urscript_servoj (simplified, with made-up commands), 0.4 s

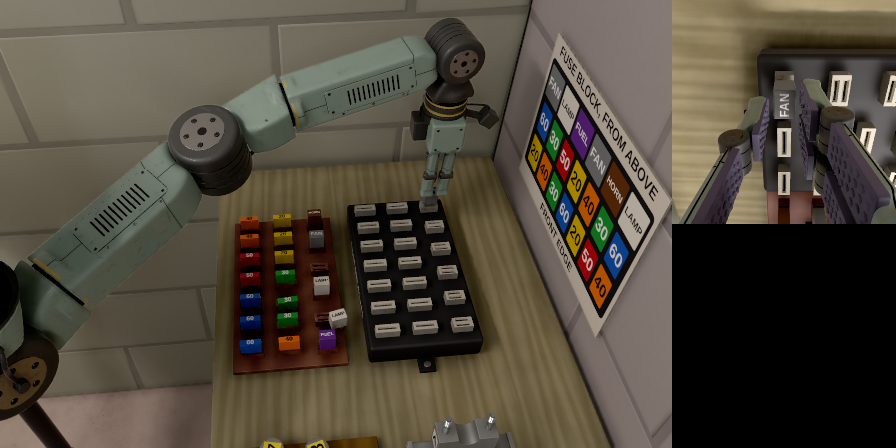R joints -48 106 94 36 77 101 10, 823 336 108, 0 0 -100, 1 -100 0, 21. Torso joints 582. Base. Camera 587 -424 823, 7 68 -73, 100 -9 1
servoj([-0.8387, 1.8559, 1.6440, 0.6362, 1.3439, 1.7549, 0.1831])
rq_move(210)
set_torso([0.582])
set_base([0.000, 0.000, 0.0000])

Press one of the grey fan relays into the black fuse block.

servoj([-0.8373, 1.8556, 1.6443, 0.6350, 1.3441, 1.7549, 0.1834])
rq_move(241)
